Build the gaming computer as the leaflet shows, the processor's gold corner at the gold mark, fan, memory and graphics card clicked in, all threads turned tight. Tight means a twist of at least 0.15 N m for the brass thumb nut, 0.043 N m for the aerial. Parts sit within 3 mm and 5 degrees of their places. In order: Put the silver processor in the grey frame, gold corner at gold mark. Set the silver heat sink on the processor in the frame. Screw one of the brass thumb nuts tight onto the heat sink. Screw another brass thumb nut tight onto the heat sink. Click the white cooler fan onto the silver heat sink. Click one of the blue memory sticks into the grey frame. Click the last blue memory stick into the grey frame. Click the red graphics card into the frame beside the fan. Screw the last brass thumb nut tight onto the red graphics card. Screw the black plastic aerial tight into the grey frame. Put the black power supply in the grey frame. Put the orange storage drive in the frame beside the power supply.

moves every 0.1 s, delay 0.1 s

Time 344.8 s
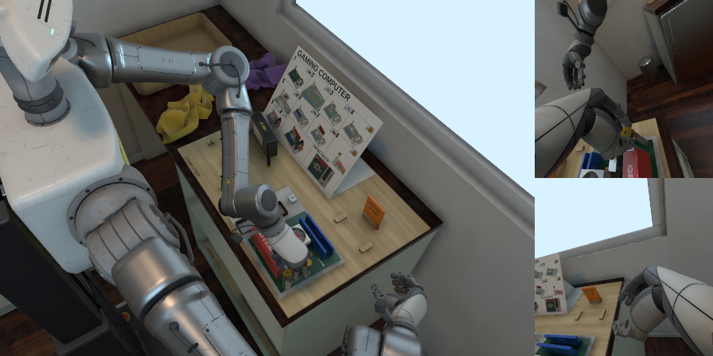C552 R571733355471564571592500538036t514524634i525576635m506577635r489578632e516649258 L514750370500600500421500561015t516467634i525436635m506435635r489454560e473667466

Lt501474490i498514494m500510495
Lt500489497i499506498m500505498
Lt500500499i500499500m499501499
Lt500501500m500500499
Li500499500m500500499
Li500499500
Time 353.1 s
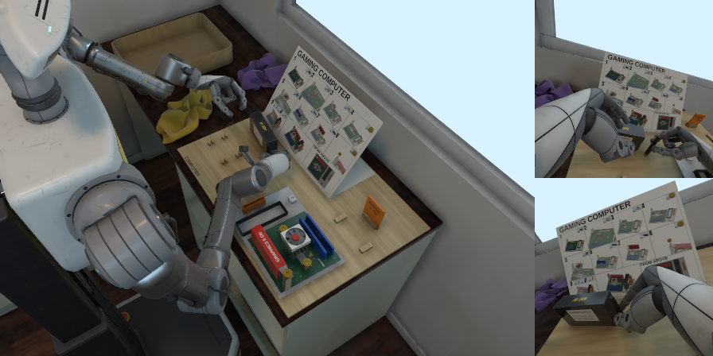C552 R503760478477561576596500529001t516536635i518559636m507547580r489543571e464729348 L476733502551564442425500434033t515474634i525425635m507425635r489457571e349672509

Rt502518494m500500496r500500497
Rt502518494i503483493m500500497r500500497
Rt501517494m500500497r500500497
Rt501517494m500500497r500500497
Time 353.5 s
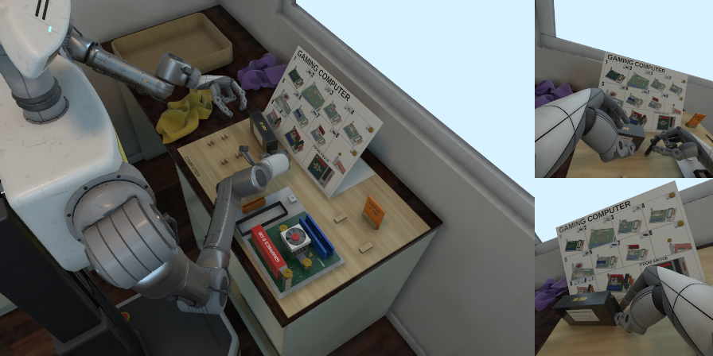C552 R503760478477561576596500529000t516537634i517559636m507547574r489543567e464729348 L476733502551564442425500434033t514474634i525425635m507425635r489457571e349672509

R500497499t501518494m500500497r500501497
R500489499t501517494m500500497r500501497e511498498
R501480496t501517494m500500497r500501497e521498493
R507476483t501518494m500500497r500501498e524499482
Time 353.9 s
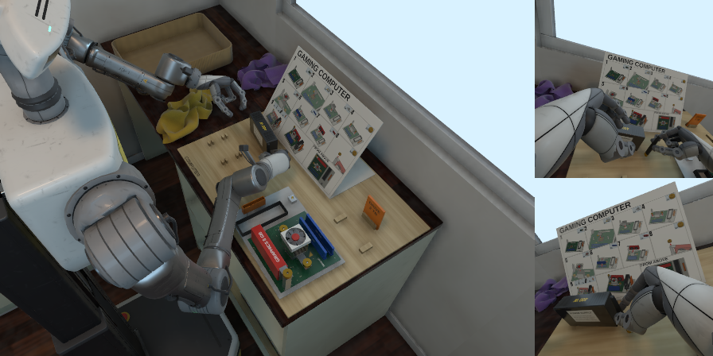C552 R503757478477561576596500529000t516537634i517559636m507548571r489544563e468728347 L476733502551564442425500434033t515474634i525425635m507425635r489457571e349672509

R514479469500501500500t501518494m500501498e521500471
R519484458t501517494r500502499e519500462
R521489453501500500500t501517494m500501499e518499457
R523493451501500500500t501518494e511499457
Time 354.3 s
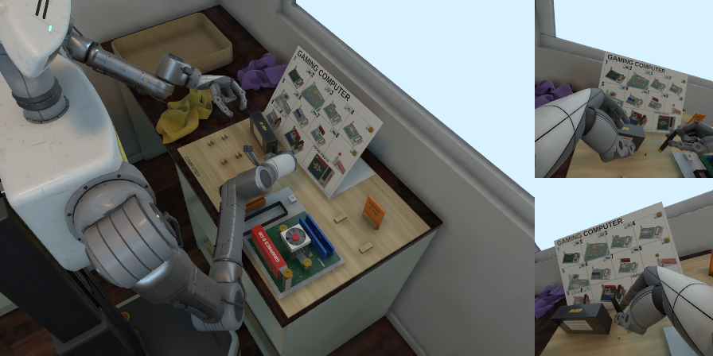C552 R509750464478561576596500527001t516537634i517559636m507549568r489546561e476728331 L476733502551564442425500434033t514474634i525425635m507425635r489457571e349672509

R523495452t501518494e508497458
R520498457501501500500t501517494e508495462
R516500464t501517494
R512503475t501518494
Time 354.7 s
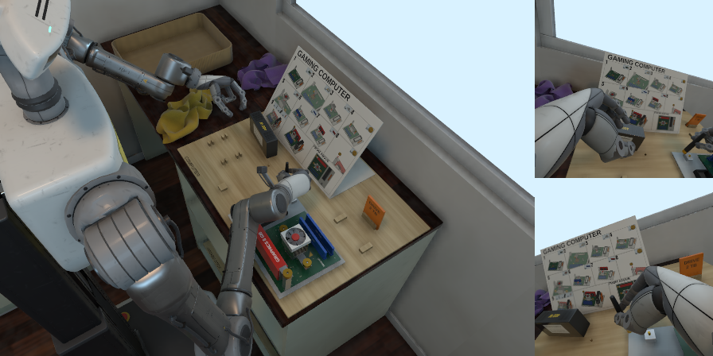C552 R518748446479561577596499527001t516537634i517559636m507549568r489546560e479727315 L476733502551564442425500434033t515474634i525425635m507425635r489457571e349672509

R506506486t501518494
R502505494t501518494
Rt501517494
Rt501517494
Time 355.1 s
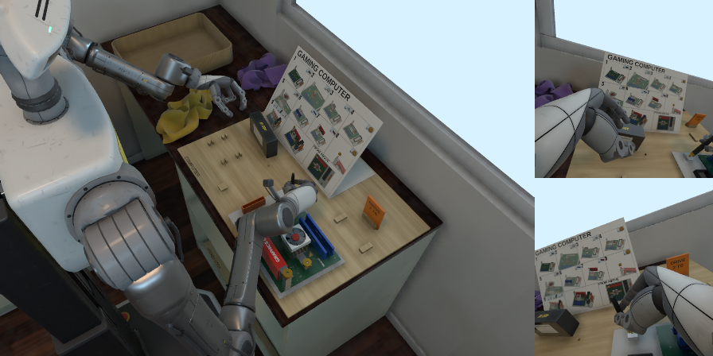C552 R521750441479560577596499527001t516537634i517559636m507549568r489546560e479726312 L476733502551564442425500434033t515474634i525425635m507425635r489457571e349672509

R500499498t501518494
Rt501518494 L500498498
Rt501518494
Rt501518494
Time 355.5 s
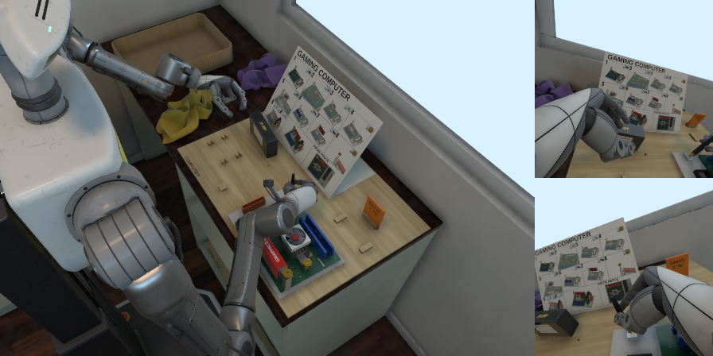C552 R521750440479560577596499527001t516537634i517559636m507549568r489546560e479726311 L476733502551564442425500434033t515474634i525425635m507425635r489457571e350672509

Rt501518494
Rt501518494
Rt501518494
R500500499t501518494
R501502500499500499500t501518494
R501503500t501518494
R501504499t501518494
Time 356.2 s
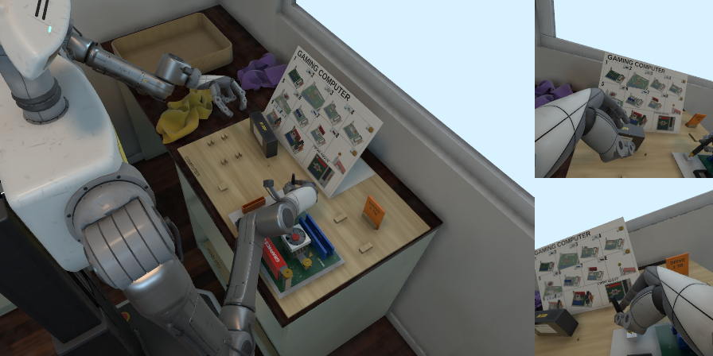C552 R521751441480561576596499527001t516537634i517559636m507549568r489546560e479726312 L476733502551564442425500434033t515474634i525425635m507425635r489457571e350672509

R500504499t501518494
R500504499t501518494
R500504498t501518494
R500504498t501518494
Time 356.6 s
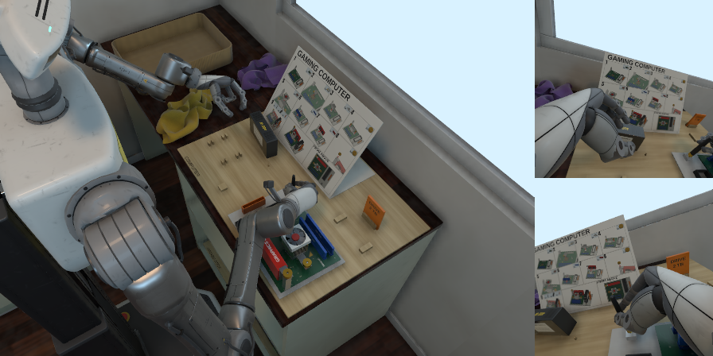C552 R522753441480561576596499527001t516537634i517559636m507549568r489546560e478726312 L476733502551564442425500434033t515474634i525425635m507425635r489457571e350672509

R499503499t501517494
Rt500517494
R500499499t500517494
Rt500517494
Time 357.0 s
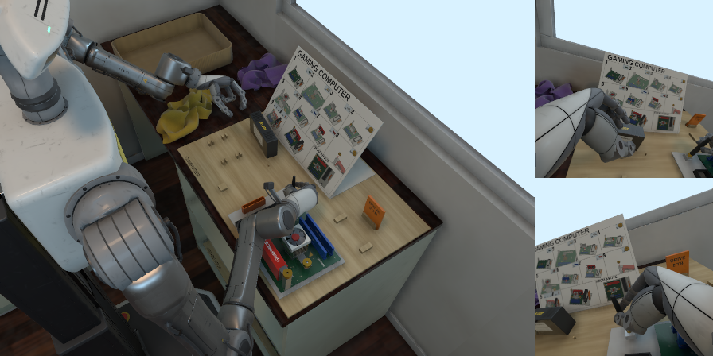C552 R522753441480561576596499527001t516538634i517559636m507549568r489546560e478726313 L476733502551564442425500434033t515474634i525425635m507425635r489457571e350672509

Rt500517494
Rt500517494
Rt500517494
Rt500517494
R499500499t500512497i502488496
Rt500504499i501496499
Rt500499500i500501500
hold
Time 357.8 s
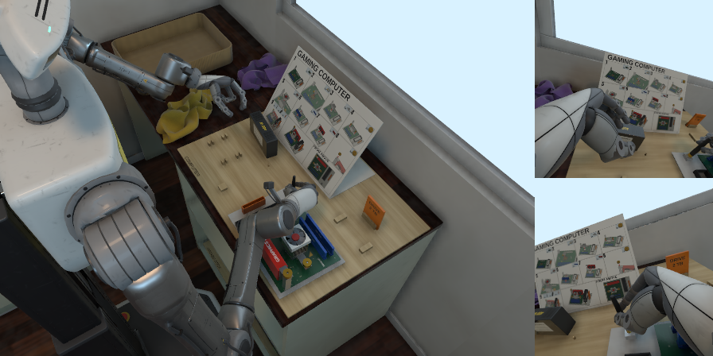C552 R522753441480561576596499527003t516536634i518561636m507549568r489546560e478727312 L476733502551564442425500434033t515474634i525425635m507425635r489457571e350672509

Rt500499500
Rt500499500i500500499
Rt499497500i499503500
Ri499503500
hold
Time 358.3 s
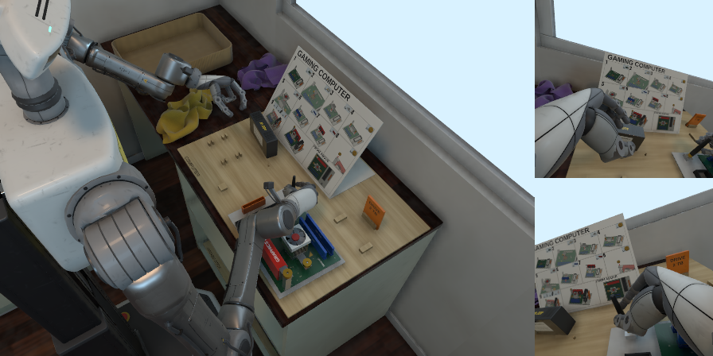C552 R522753441480561576596499527007t516533634i517563636m507549568r489546560e478727313 L476733502551564442425500434033t514474634i525425635m507425635r489457571e350672509

Rt500501500i500503500m500501503r500498504
Rm500498507r500499506
Rt500502500m500496507r500499506
Rm499499506r500499506
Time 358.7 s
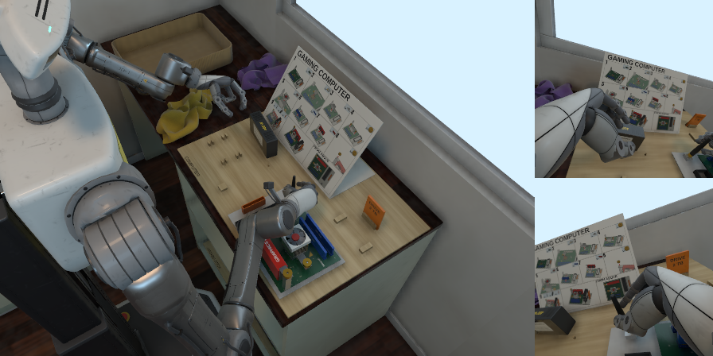C552 R522753441480561576596499527006t516534634i517566636m507547574r489545566e478727313 L476733502551564442425500434033t514474634i525425635m507425635r489457571e350672509

Rm499501504r500498505
Rm500501504r500499503
R498499500
R490499503500500501500m500500502
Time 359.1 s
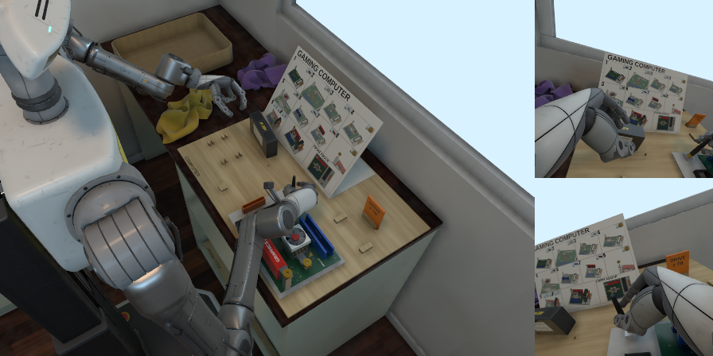C552 R521753441480561576596499527006t516535634i517566636m507547579r489543571e478727313 L476733502551564442425500434033t515474634i525425635m507425635r489457571e350672509

R484499504
R490500498
R499500490
R503500484i500496499
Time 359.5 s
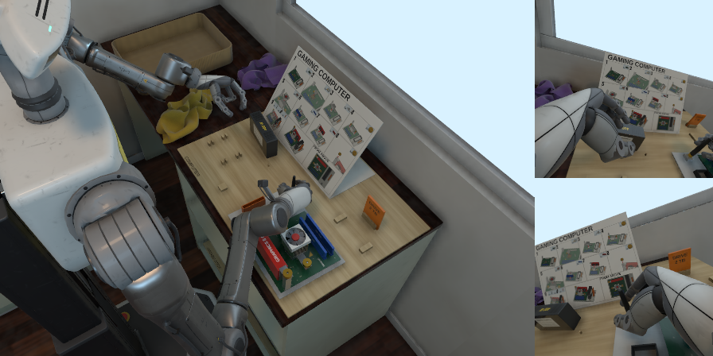C552 R518753442479561576596500527009t516535634i517572637m507547580r489543571e475727313 L476733502551564442425500434033t515474634i525425635m507425635r489457571e349672509

R506500483i500493498
R515500491i500490497
R521499501i500491497
R513499509i500498500
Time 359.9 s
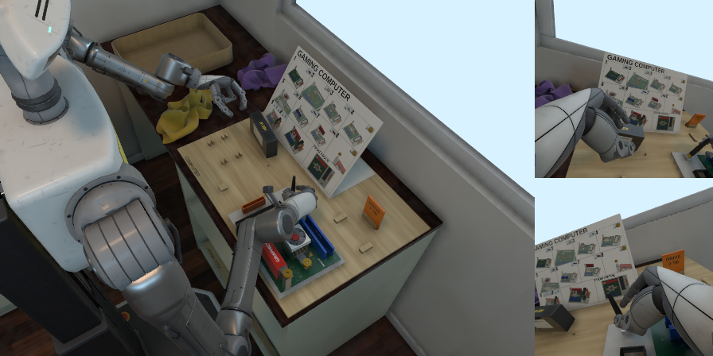C552 R523753438479561576596500527005t516535634i517564634m507547580r489543571e479726311 L476733502551564443425500434033t515474634i525425635m507425635r489457571e349672509

R501500512499500500500i500502501e508499512
R496499514
R494499515
R485500507t501507499
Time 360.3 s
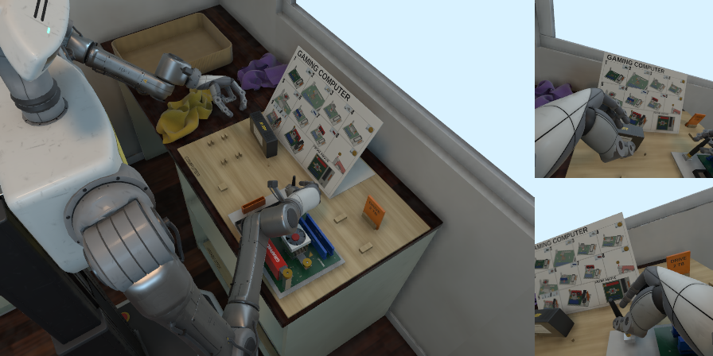C552 R523753443479562576596500527010t515530635i517566635m507547580r489543571e481726315 L476733502551564442425500434033t515474634i525425635m507425635r489457571e350672509

R479499496t501507499
R486499488t500502500
R498498485t500499500
R503500483
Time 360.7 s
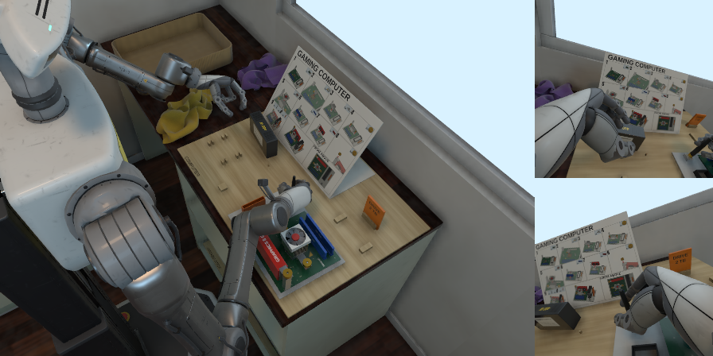C552 R518753441479562576596500527008t516536634i517572637m507547580r489543571e476727313 L476733502551564442425500434033t515474634i525425635m507425635r489457571e349672509

R506500483i500494499
R514500492i500491498
R520499502i500492498
R513499510i500498499e516497511
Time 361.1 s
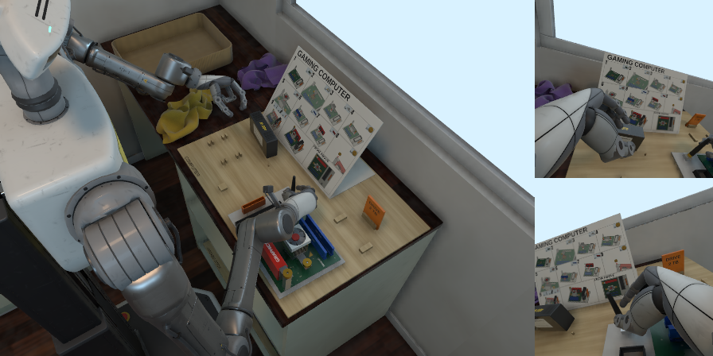C552 R523753438479562576596500527005t516535634i517565635m507547580r489543571e479726311 L476733502551564442425500434033t515474634i525425635m507425635r489457571e350672509

R502499512i500501500
R497499514
R493499515
R485500507t501507499
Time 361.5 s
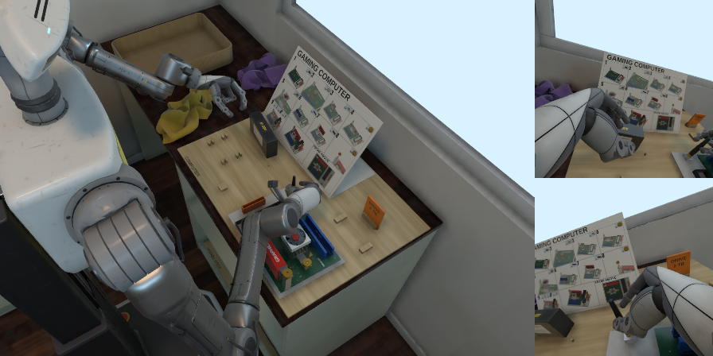C552 R523753443479562576596500527010t515530635i517565635m507547580r489543571e481726315 L476733502551564442425500434033t515474634i525425635m507425635r489457571e350672509

R479500496t501507499
R486499488t501502500
R497498485
R503499483t500499500i500498500
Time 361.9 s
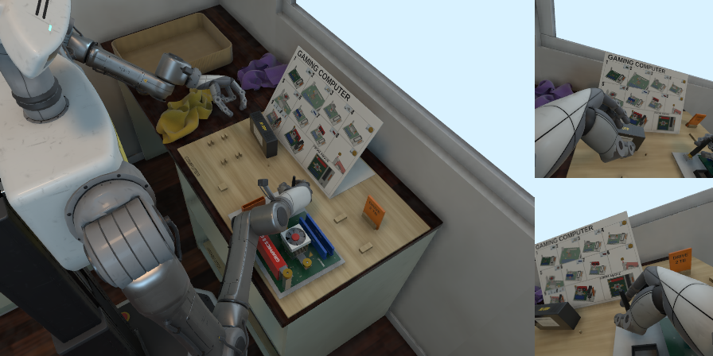C552 R518753441479562576596500527008t516536634i517572636m507547580r489543571e476727313 L476733502551564442425500434033t515474634i525425635m507425635r489457571e349672509

R506500483t500499500i500494499
R514500491i500490498
R521499502i500492498e521495505
R514499510i500498499
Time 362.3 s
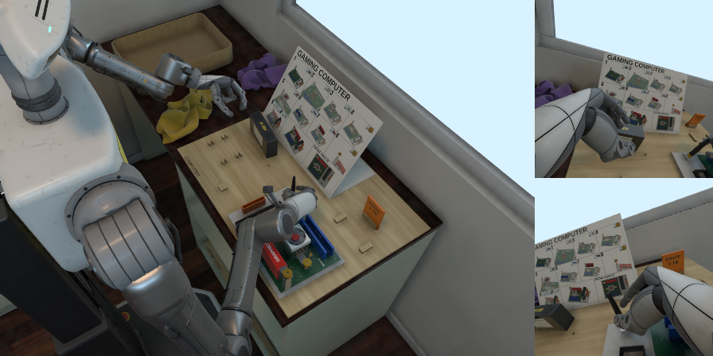C552 R523753438479562576596500527005t516535634i517565635m507547580r489543571e480726310 L476733502551564442425500434033t514474634i525425635m507425635r489457571e349672509

R502500513i500501500
R495499514i500502501
R492499516
R485500509t501507499
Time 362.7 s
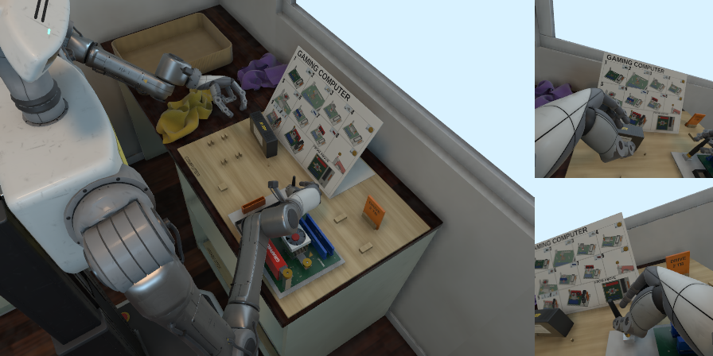C552 R523753443479562576596500527010t515530635i517566636m507547580r489543571e481726315 L476733502551564443425500434033t514474634i525425635m507425635r489457571e350672509

R479500497t501507499
R486499487t500502500
R497498484t500499500
R503499483e505496486
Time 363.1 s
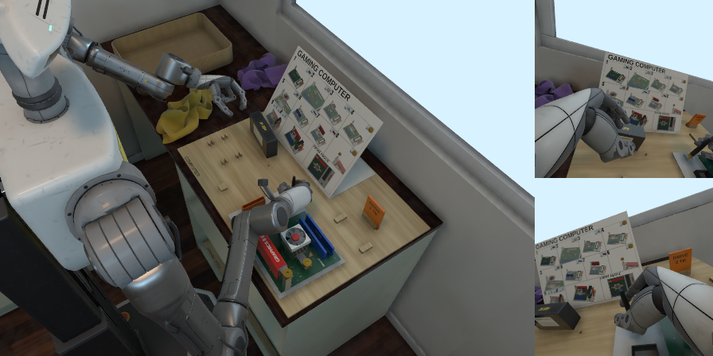C552 R518753441479562576596500527008t516536634i517572637m507547580r489543571e475727313 L476733502551564442425500434033t515474634i525425635m507425635r489457571e349672509

R506500484i500494498
R514500492i500490497
R520499502i500492498
R513499510i500499500
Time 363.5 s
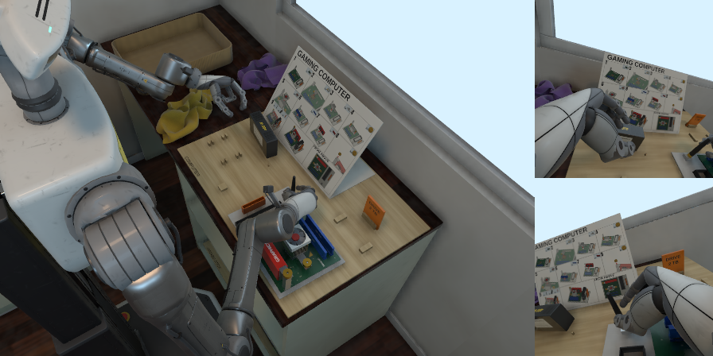C552 R523753438479562576596500527005t516535634i517564635m507547580r489543571e480726310 L476733502551564442425500434033t515474634i525425635m507425635r489457571e349672509

R502500512i500502501
R496499513
R496499516t501504500
R499500511t501507499
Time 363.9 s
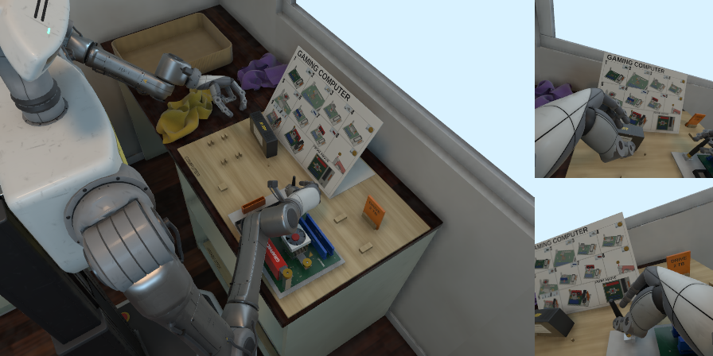C552 R523753444479562576596500527011t515530635i517566636m507547580r489543571e480726316 L476733502551564442425500434033t515474634i525425635m507425635r489457571e350672509

Rt501507499
Rt501506499
Rt501506499
Rt501506499
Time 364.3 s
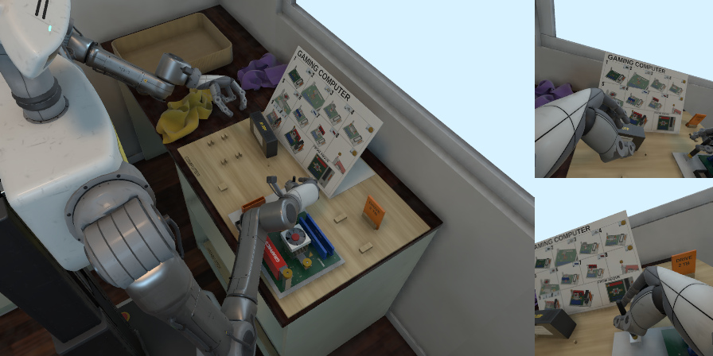C552 R523754445479562576596500527008t516533635i517566636m507547580r489543571e480727317 L476733502551564442425500434033t514474634i525425635m507425635r489457571e349672509

Rt501506499
R499499497
R489499494t501507498e494501494
R481499490501500500500e488502490
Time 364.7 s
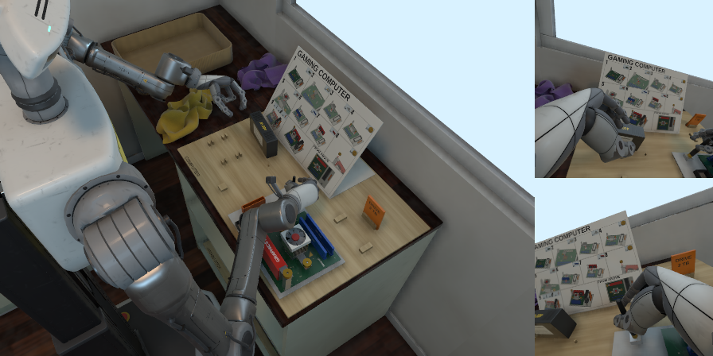C552 R521754444479562576596500527004t516537634i517566636m507547580r489543571e479727316 L476733502551564442425500434033t515474634i525425635m507425635r489457571e350672509

R487499486t500501499e491501488
R497499485t499496501
R503500484
R505500485i500493498
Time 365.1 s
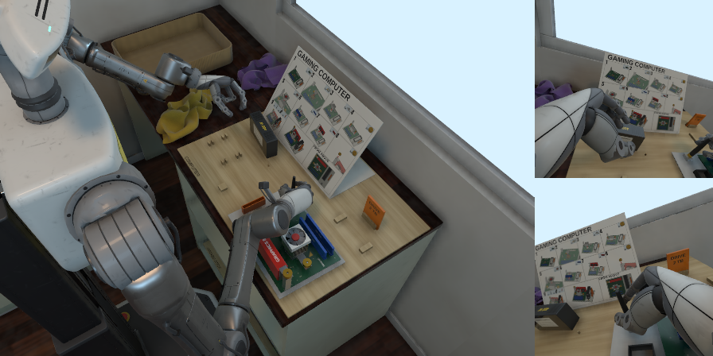C552 R519753439479561576596500527008t516536634i517573637m507547580r489543571e476727311 L476733502551564442425500434033t515474634i525425635m507425635r489457571e349672509

R514499493i500491498
R521499503t500499500i500494498
R514499510i500499500
R501500512i500502500
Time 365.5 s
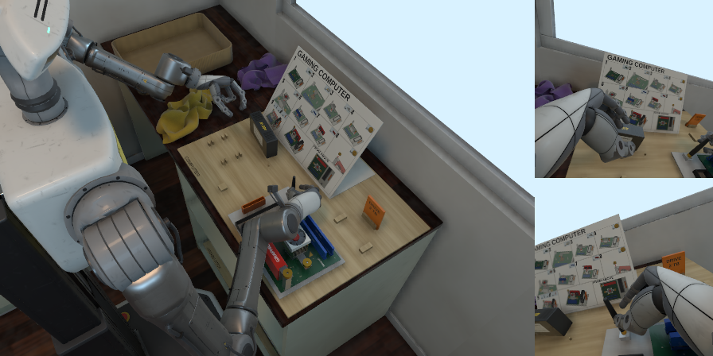C552 R525754439479561576596500527005t516534634i517564635m507547580r489543571e481726312 L476733502551564442425500434033t515474634i525425635m507425635r489457571e350672509

R496498513
R492498516
R483499511t501505500
R478500500t501508499e484504498
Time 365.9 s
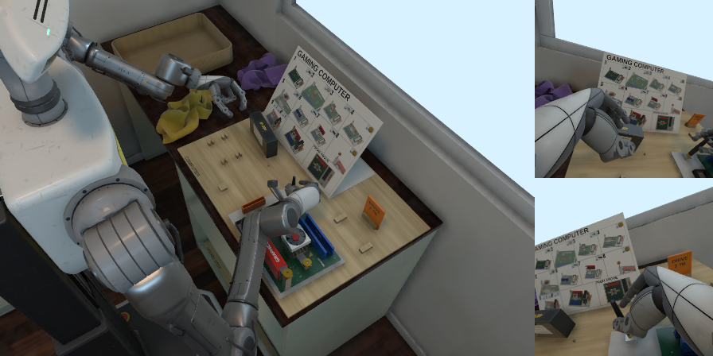C552 R521753444479561576596500527008t516532635i517566635m507547580r489543571e479727315 L476733502551564442425500434033t515474634i525425635m507425635r489457571e350672509

R486500489
R498499484t500501500
R503500482t500499500i500499500
R506500483
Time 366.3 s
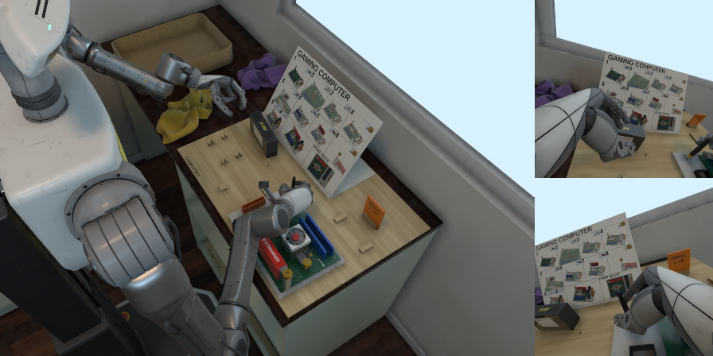C552 R519753439479561576596500527008t516536634i517573636m507547580r489543571e476727311 L476733502551564442425500434033t515474634i525425635m507425635r489457571e349672509

R514499493i500492499
R520499503
R513499510i500499500
R502500512i500501500
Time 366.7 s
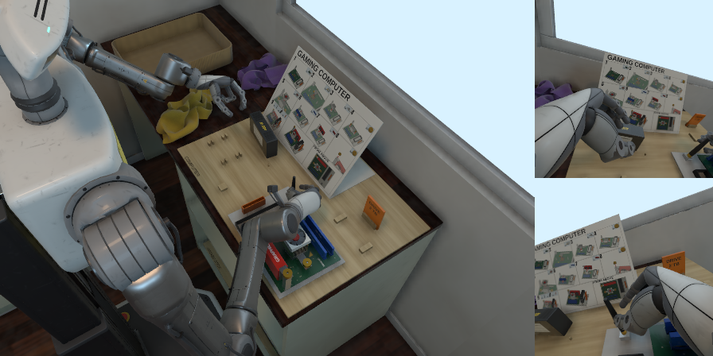C552 R525754439479561576596500527006t516534634i517565635m507547580r489543571e481725311 L476733502551564442425500434033t515474634i525425635m507425635r489457571e350672509

R496498514
R492499516
R484499510t501506499e490505509
R479500499t502508499e485504497
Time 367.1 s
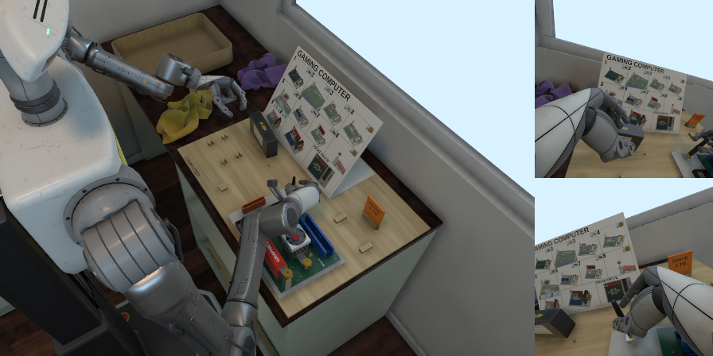C552 R521753444479561576596500527008t516533635i517566635m507547580r489543571e479727315 L476733502551564442425500434033t514474634i525425635m507425635r489457571e350672509

R486500489t501503499
R497499484t500501500
R503499482t500499500
R506500483
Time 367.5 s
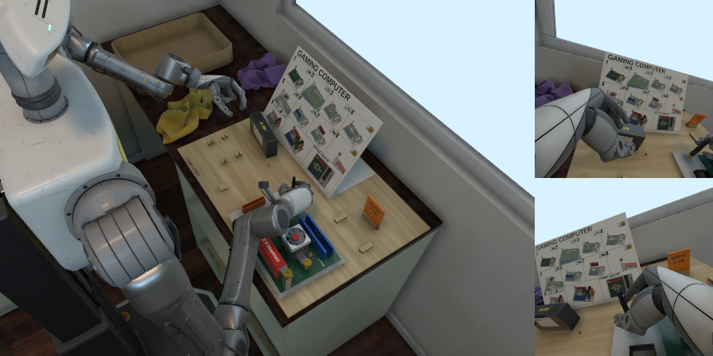C552 R519753439479561576596500527008t516536634i517573637m507547580r489543571e476727311 L476733502551564442425500434033t515474634i525425635m507425635r489457571e349672509

R514500493i500492498
R520499503
R513499510i500499500
R502500512i500501500
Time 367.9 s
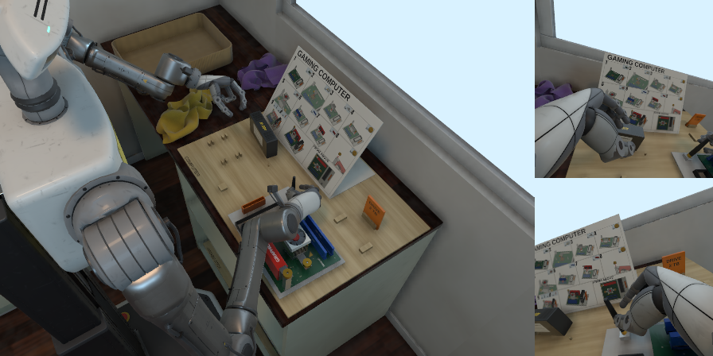C552 R525754439479561576596500527006t516535634i517565635m507547580r489543571e481725311 L476733502551564442425500434033t515474634i525425635m507425635r489457571e350672509

R496498513
R495498517
R497499515t501505500
Rt502509499
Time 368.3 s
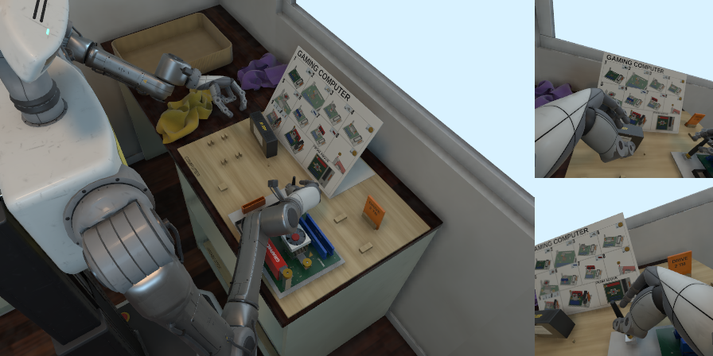C552 R523753444479561576596500527011t515530635i517566635m507547580r489543571e480726316 L476733502551564443425500434033t515474634i525425635m507425635r489457571e350672509

Rt502508499
Rt502508499
hold
hold
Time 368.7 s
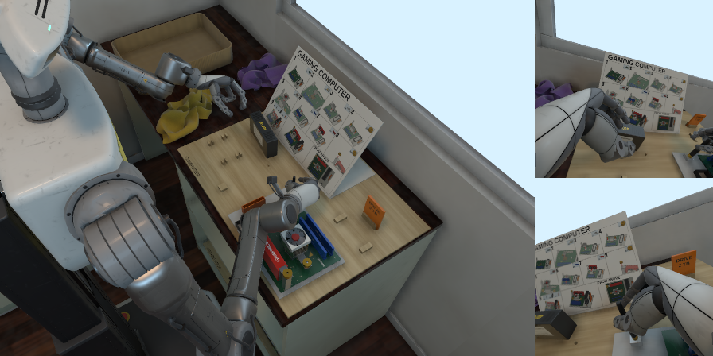C552 R523753445479561576596500527008t515532635i517566635m507547580r489543571e480726317 L476733502551564442425500434033t515474634i525425635m507425635r489457571e349672509

R490500494t502508498e496501495
R480500490
R485499486
R496499485t500497500
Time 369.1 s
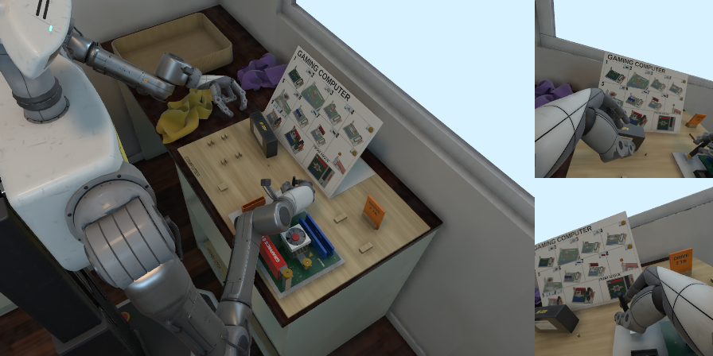C552 R518753442479561576596500526002t517540633i517569636m507547580r489543571e476727313 L476733502551564442425500434033t515474634i525425635m507425635r489457571e350672509

R502500484t499495501
R505500484i500493499
R513499492i500492499
R521499502
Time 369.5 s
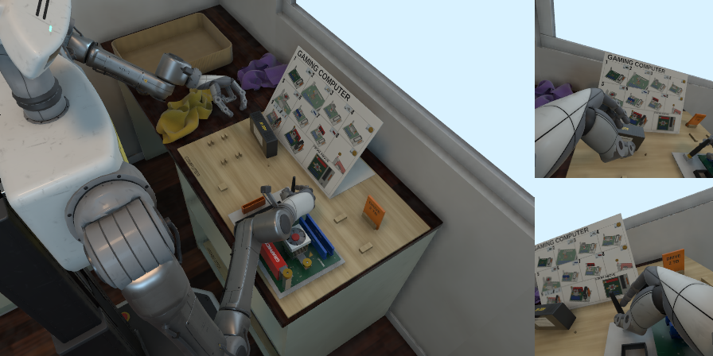C552 R521753437479561576596500527005t516535634i517566635m507547580r489543571e477726309 L476733502551564442425500434033t515474634i525425635m507425635r489457571e350672509

R515499509i500500499
R503500512i500501500
R496499513i500502500
R493499515500500500500e500502515
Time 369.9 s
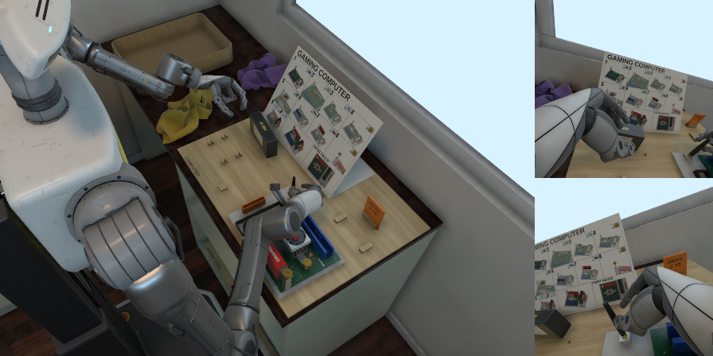C552 R525754440479562576596500527008t516533634i517566635m507547580r489543571e481726312 L476733502551564442425500434033t515474634i525425635m507425635r489457571e350672509

R483499513e492504510
R475499506t501505499
R483500494
R497499485t500501500
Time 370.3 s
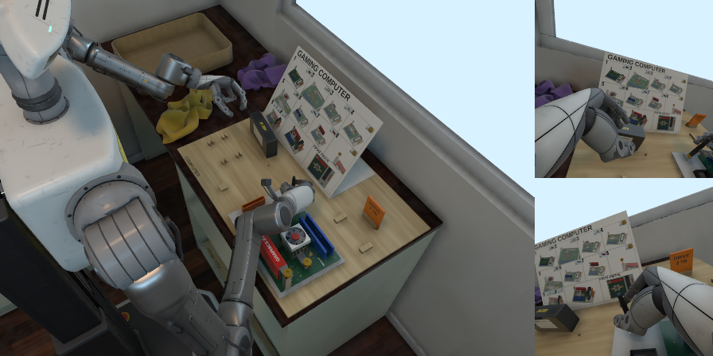C552 R518753443479562576596500527006t516535634i517568636m507547580r489543571e476727313 L476734503551564442425500434033t515474634i525425635m507425635r489457571e349672509

R503499482
R505500481i500494499
R513500491i500492499
R521499503i500496500
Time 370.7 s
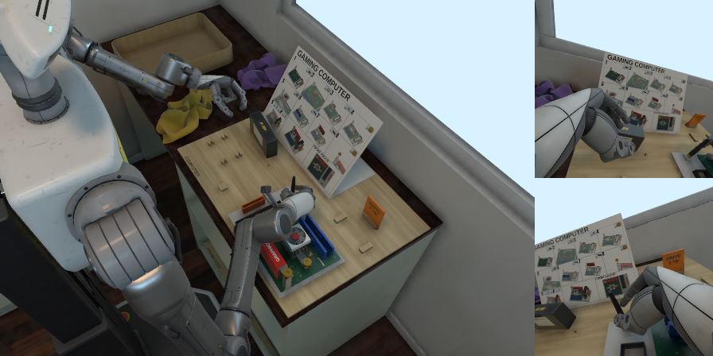C552 R521754437479562576596500527005t516535634i517566635m507547580r489543571e478726309 L476733502551564443425500434033t515474634i525425635m507425635r489457571e350672509

R514499511i500501500
R503500512
R496499512e502502513
R493498514t500501500
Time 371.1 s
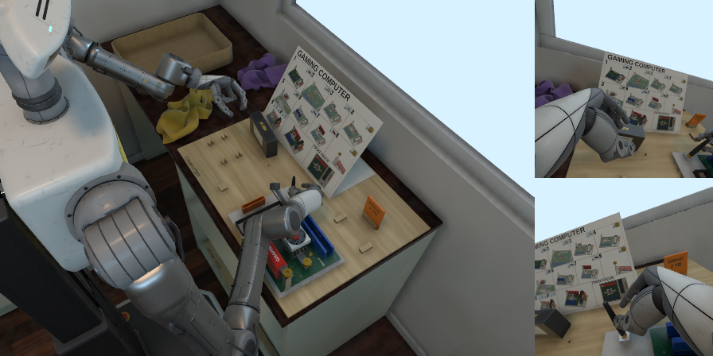C552 R525754440479562576596500527008t516532635i517566635m507547580r489543571e482725312 L476733502551564442425500434033t515474634i525425635m507425635r489457571e350672509

R484499511
R476499505t501506499
R484500493
R496499485t500501500
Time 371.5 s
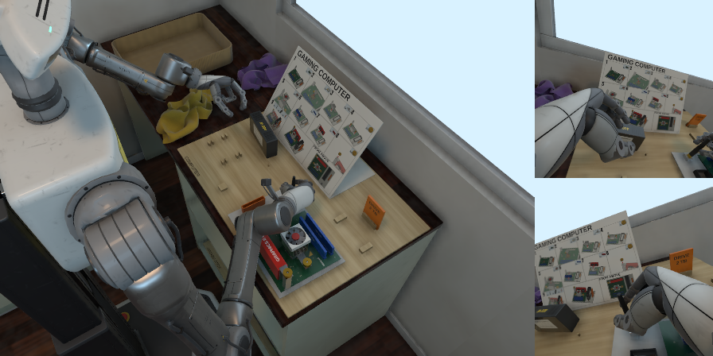C552 R518753443479562576596500527006t516535634i517568636m507547580r489543571e476727314 L476734503551564442425500434033t515474634i525425635m507425635r489457571e349672509

R503500482
R506500481i500494499
R513499491i500492498
R521499502i500496499e521494505
